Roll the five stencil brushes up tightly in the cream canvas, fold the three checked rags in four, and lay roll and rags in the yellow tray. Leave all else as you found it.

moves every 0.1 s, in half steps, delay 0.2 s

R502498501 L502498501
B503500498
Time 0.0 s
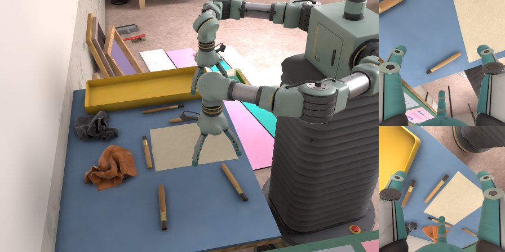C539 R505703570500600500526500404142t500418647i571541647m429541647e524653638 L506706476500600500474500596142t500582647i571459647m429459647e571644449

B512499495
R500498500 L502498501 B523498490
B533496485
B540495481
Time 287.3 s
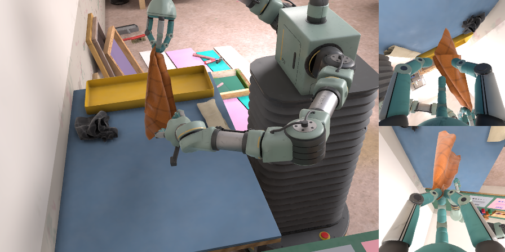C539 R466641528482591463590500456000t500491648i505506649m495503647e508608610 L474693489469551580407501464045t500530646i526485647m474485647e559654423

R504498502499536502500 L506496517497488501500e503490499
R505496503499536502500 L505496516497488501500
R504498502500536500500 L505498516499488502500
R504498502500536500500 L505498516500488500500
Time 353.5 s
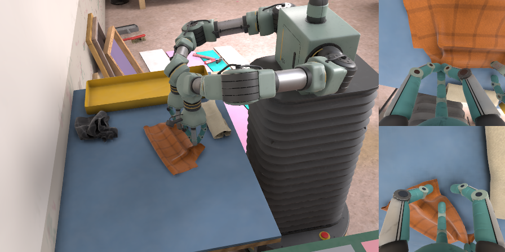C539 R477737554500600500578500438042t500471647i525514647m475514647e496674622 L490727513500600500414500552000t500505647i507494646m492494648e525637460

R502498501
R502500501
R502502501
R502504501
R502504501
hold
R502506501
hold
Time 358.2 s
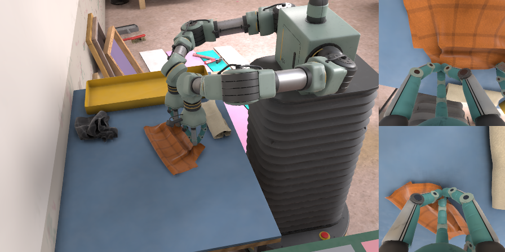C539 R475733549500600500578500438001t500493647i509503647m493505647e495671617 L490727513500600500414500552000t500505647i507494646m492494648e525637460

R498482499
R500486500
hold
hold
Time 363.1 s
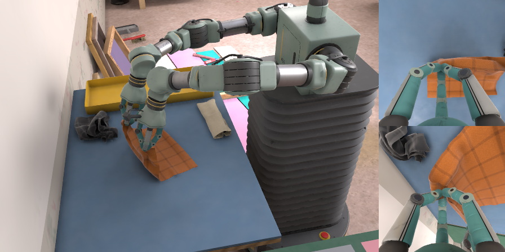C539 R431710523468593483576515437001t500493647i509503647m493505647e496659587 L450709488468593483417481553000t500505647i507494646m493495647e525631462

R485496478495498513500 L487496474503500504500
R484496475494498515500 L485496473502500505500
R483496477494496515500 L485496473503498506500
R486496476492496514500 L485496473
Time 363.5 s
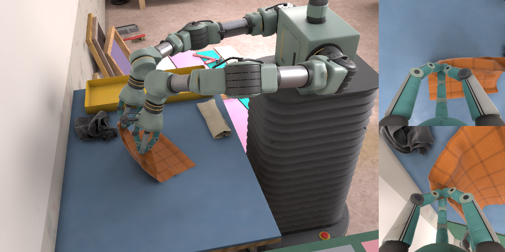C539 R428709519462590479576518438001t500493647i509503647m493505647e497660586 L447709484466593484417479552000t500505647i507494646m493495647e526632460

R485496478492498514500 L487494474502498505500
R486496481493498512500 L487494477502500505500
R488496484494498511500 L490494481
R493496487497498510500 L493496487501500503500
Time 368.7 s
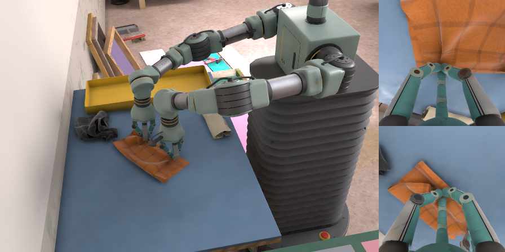C539 R442736532493600495594505465000t500493647i508503647m493506647e498670584 L471736504500600500402500521000t500505647i507494646m493495647e521648463

hold
hold
hold
hold
hold
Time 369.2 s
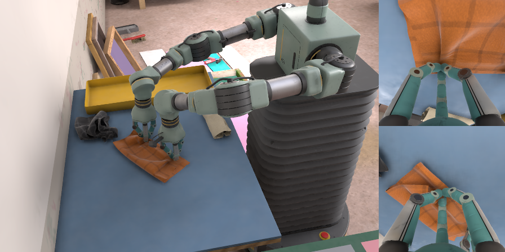C539 R443737532493600495594505465000t500493647i508503647m493506647e498671585 L471737505500600500402500521000t500505647i507494646m493495647e521648463

L502500501
R505500503
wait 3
R503498504t500515492i480490487m519488487 L504498502t500484490i483511487m519512486
R502498505t500504496i491496493m508494493 L506498501t500495495i493506493m509506492
R502496508t500485500i509507499m489505499 L507498499t500515499i510496499m491495498
R501496510t500474500i521514500m478511500 L509498500t500523500i520490501m480489500
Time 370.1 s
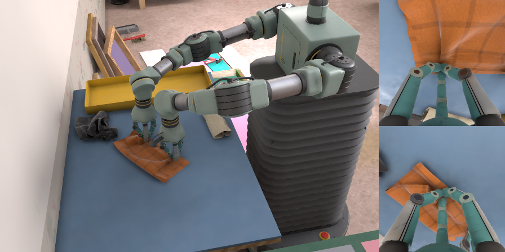C539 R443737532493600495594505465001t500493647i508503647m493506647e498671585 L471737505500600500402500521000t500505647i507494646m493495647e521648463

R502496513t500473501i524516502m476513501 L509498500t500522500i522487502m478487501
R503496511t500485500i516510501m484509501 L509496500t500516500i515492501m485491501
R503496511i506504500m494504500 L510496499t500508500i506496500
R501498510i503501500 L510496499
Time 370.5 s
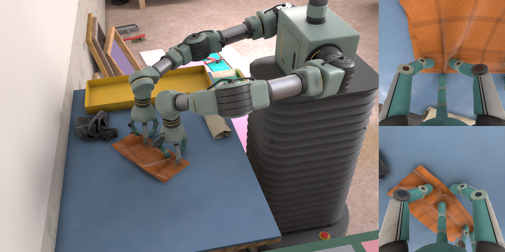C539 R442737534493600495594505465047t500467647i527516647m473516647e498671586 L472738504500600500402500521041t500527646i525485646m475485646e521648462

R501498510i501500500 L510498499
R501498510 L509500500
R502500513 L509500500
R502500513 L509500500
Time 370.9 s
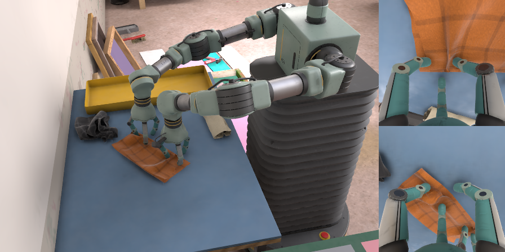C539 R442737535493600495594505465054t500465646i530518646m470518647e497671587 L474737504500600500402500521050t500533646i529483646m471483646e522648461

R502500513 L510502499
R501498510 L510502499
R501500510 L512502500
R501500510i502500501 L512502500i500500501
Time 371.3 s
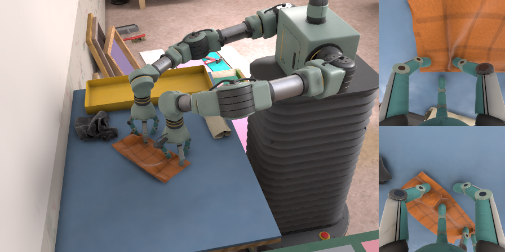C539 R442737537493600495594505465053t500465646i529518646m470518647e497671589 L475738504499600500402499521050t500533646i528483646m471483646e522648460

R500498512 L512500500
R500500512i503500501 L510500499t500499500i499500501m501501500
R500500512 L509500500t500495499i495502499m506504499
Ri504500501 Lt500491498i490505497m511507497
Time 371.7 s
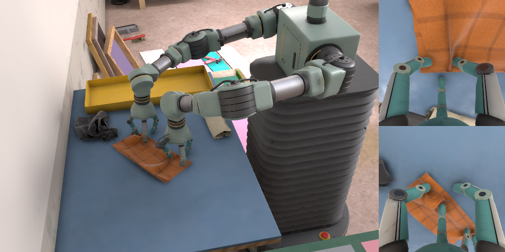C539 R441737538493600495594505465053t500465646i529517646m470518647e497671590 L476738503499600500402499521049t500533646i527485646m471483646e523648459

Li492503497m509505497
L504500502i496501499m504502499
Ri505500501 Lt500499500i500500501m500500501
Lt500501501i502499502m498499502
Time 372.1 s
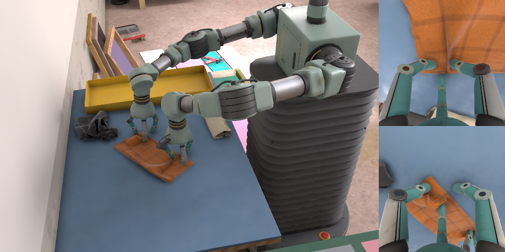C539 R441737539493600495594505465053t500465646i529517646m470518647e496671591 L477738503500600500402500521031t500525645i519489643m480489644e523648459

hold
Ri505501502 Lt500501501i502499501m498499501
R504496502 Li502499501
R504492502 Lt500501501
R502488501 Li502499501
R500482500495500504500
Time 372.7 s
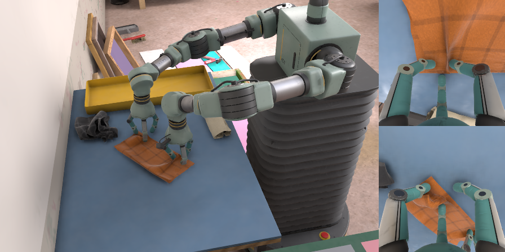C539 R441737539493600495594505465054t500465646i531517647m470518647e496671591 L477738503499600500402499521034t500525645i520488645m478487646e523648459

R496476495493500508500i499500499
R490474492488498514500i497500499
R484476487485498519500
R482480483482498520500
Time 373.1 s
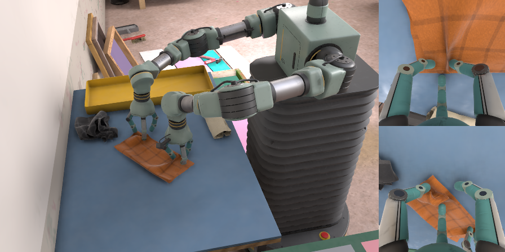C539 R440735538490599492593507465056t500465646i533518648m470518647e496670593 L477738503499600500402499521034t500525646i521488645m478487646e523648459

R480484482485500519500
R478492481489500512500
R477500483
R480508487
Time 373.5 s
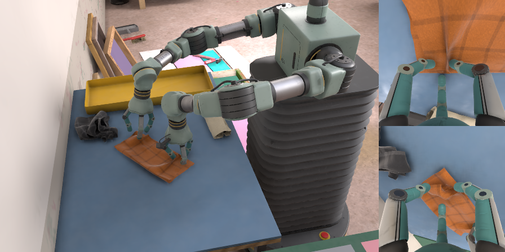C539 R436731535479596483593514465055t500465646i531518647m470518647e495671598 L477738503499600500402499521034t500525646i521488645m478487646e523648459

R489512492499500502500
R495512497
R498510499
hold
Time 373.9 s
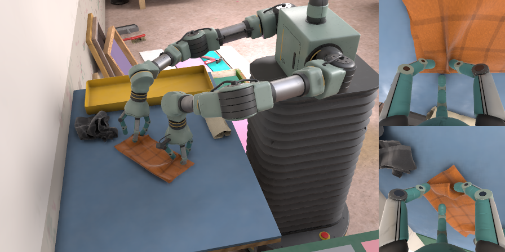C539 R432733532478596481592515465055t500465646i531518647m470518647e496672593 L477738503499600500402499521034t500525646i521488645m478487646e523648459

hold
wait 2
L501498503504500500500
L502496505508500502500
L501494507513500505500
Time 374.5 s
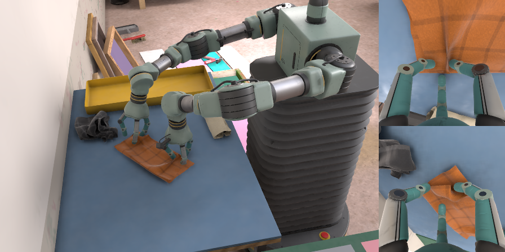C539 R432735532477596481592515465055t500465646i531518647m470518647e496673592 L477738503499600500402499521034t500525646i521488645m478487646e523648459

L501492507515500506500
L501492507516500504500
L501492507513500505500t500507500i508495501m493496501
Li507496501
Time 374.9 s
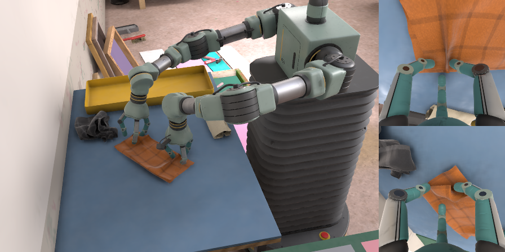C539 R432735532477596481592515465055t500465646i531518647m470518647e496673592 L477738504497600507402496521035t500526646i522487646m478487646e525649456

hold
Li503498500m498499500
L502498501
Li502499500
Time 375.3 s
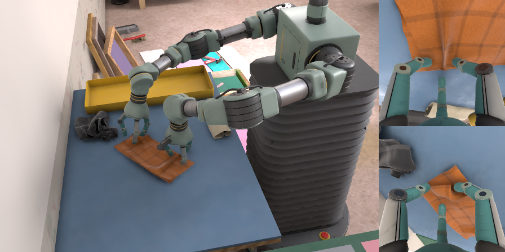C539 R432735532477596481592515465055t500465646i531518647m470518647e496673592 L477737505495599513402493521049t500533646i528484646m472484647e526650453

hold
Li502499501
hold
L502500501
hold
hold
hold
R504498502
hold
R504500502 L502498501
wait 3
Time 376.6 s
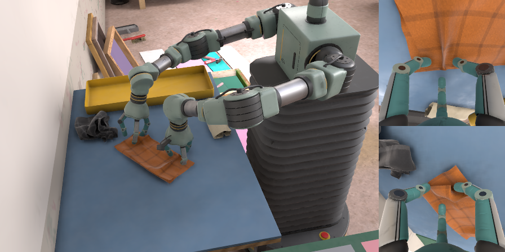C539 R432735532477596481592515465055t500465646i531518647m470518647e496673592 L477737505495599513402493521050t500533646i528483646m472484646e526650453

hold
R501498507 L504500500
R499498511 L507500499
R497498514 L508500498
R497498514 L509500496i502499501
R497500514i499499499 L509500496
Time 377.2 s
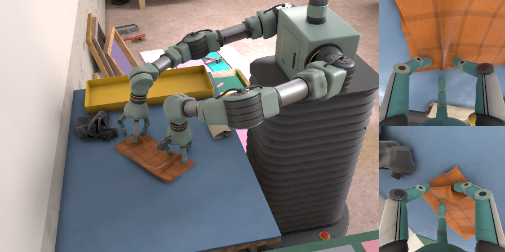C539 R431735532477596481592515465054t500465646i531518647m470518647e496673592 L477737505495599513402493521050t500533646i528484646m472484646e526650453

R497500514 L509498496i503498501
R497500514 L507500495
R497498514i501500500 L507500495i503496501
R498498512 L507500495
